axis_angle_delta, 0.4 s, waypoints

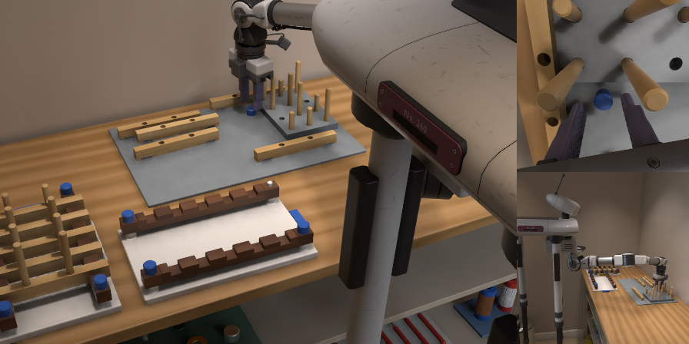R 897 3 43, 0 0 -100, -97 -24 0, 40. Base. Camera -467 563 855, 76 -32 -57, -39 -92 0

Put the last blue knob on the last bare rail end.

position: -0.1 -0.1 -2.0
base: 0.0 0.0 0.0
